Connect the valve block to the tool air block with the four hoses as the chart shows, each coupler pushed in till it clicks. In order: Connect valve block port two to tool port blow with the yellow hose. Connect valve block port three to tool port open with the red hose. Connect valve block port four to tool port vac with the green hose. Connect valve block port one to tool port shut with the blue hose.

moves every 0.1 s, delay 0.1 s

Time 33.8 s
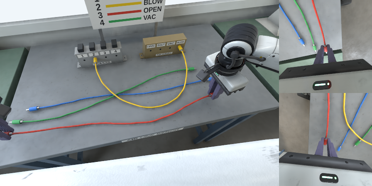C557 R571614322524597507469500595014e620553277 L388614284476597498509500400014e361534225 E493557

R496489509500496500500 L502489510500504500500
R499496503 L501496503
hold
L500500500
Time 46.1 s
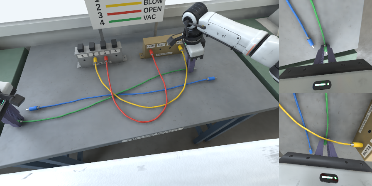C557 R561624363525597502491500600014e589556302 L383624298475597499505500400014e363534238 E493557

R510475506500491500500 L514477513500509500500
R513474507500488500500 L518475518500512500500
R514477507500489500500 L520477519499511500500
R513482507500491500500 L518481518499509500500
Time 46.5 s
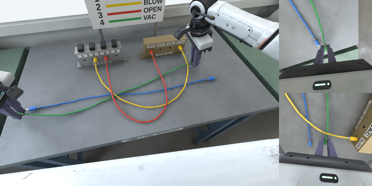C557 R565615366525597505479500598014e593551302 L389615303475597502492500400014e364531242 E493557

R508489505500495500500 L511490511500506500500
hold
R500499500 L500500500
hold
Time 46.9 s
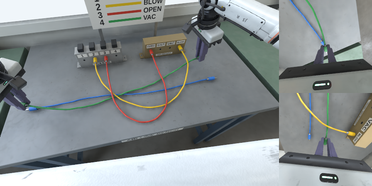C557 R569610368524597507470500596014e595549301 L394610308475597504483500401014e366530247 E493557

hold
R500497503500495500500 L504496505500503500500
R500494506500490500500 L509493511500507500500
R500491509500486500500 L515490517500510500500
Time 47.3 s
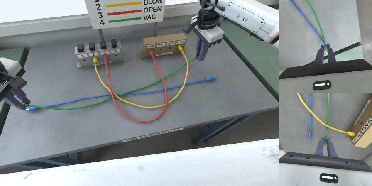C557 R569610368524597508468500595014e596548301 L395609309475597504481500402014e366530248 E493557

R498489510500484501500 L521488521500512500500
R496489509500483501500 L526488524500513500500
R494489508500482500500 L529489524501514500500e515491527
R493489508500482500500 L532491524501514499500
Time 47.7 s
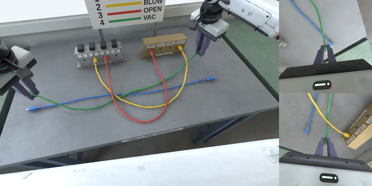C557 R568605372521597513447500585014e596546301 L403605317476597508465499406014e370528257 E493557

R491490507500483500500 L535492524500513499500
R489492505500483500500 L537494525500513500500
R488492504500482500500 L539494526501513500500
R487493503500482501500e499502501 L540496525501513499500
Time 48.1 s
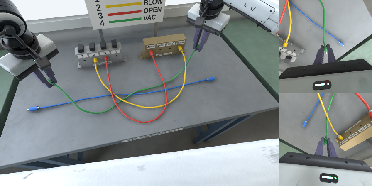C557 R564602375517597518426500567014e596544302 L418601328479597513446499416014e378525269 E493557

R486495503500483501500e499501501 L540497525500514499500
R485498502500483500500e498500501 L540499525500514500500e530496526
R485498501500482500500 L541500525501513500500
R484501500500482500500 L540501524501513499500
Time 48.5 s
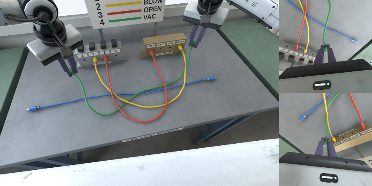C557 R558598376511597522411500545014e596543302 L436600339482597516430499429014e390524281 E493557

R483503500500483500500 L539503523501513499500
R483505500500483500500 L537505523501513500500
R484507500500482501500 L535506522501514500500
R484509500499482501500 L533507521501514499500
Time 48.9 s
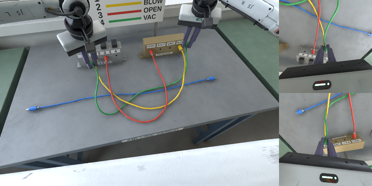C557 R551600377505597525402500519014e595544302 L453601349486597520417499444014e404525290 E493557

R484510501500483500500 L530509520501513499500
R485512501500483500500 L526511519501513500500
R487514501500483500500 L523512518501513500500
R490515502500488500500 L519514516500513500500
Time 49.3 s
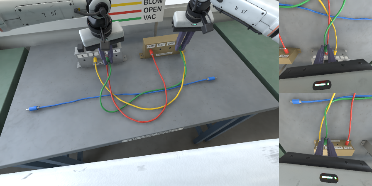C557 R544604377498597524400500492014e593546303 L467605358491597523407500462014e416529295 E493557

R492517502500493500500 L514515514500512500500
R494517503 L508515512501508500500
R496515503 L503514509501504500500
R498509502 L501509505
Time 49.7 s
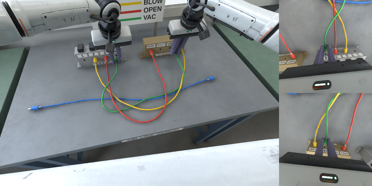C557 R540612378495597524402500479014e590549303 L473612365495597524402500479014e424534297 E493557

hold
hold
hold
hold
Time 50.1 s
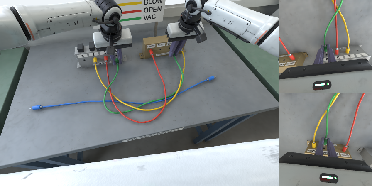C557 R540614378495597524402500480014e590550304 L473614366495597524402500479014e424535297 E493557

hold
R499500506 L500500504500501500500
R499499511501500500500 L499500509
R498499513 L499500511
R497500512 L498500511
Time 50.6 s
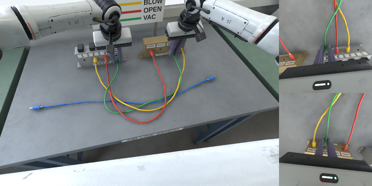C557 R540614381495597524402500480014e588549304 L473614368495597524402500480014e425535298 E493557

R497500511 L497500511
R498499512 L497500512
R498500513 L498500512
R498500514 L497500513
